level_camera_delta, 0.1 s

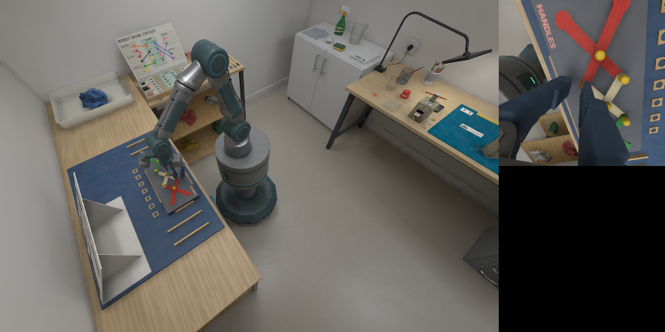R -382 872 536, -1 100 0, -100 -1 -9, 19. Base. Camera 1778, -2 83 56, 100 2 0

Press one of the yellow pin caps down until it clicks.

R500503500500500500500 B500500500
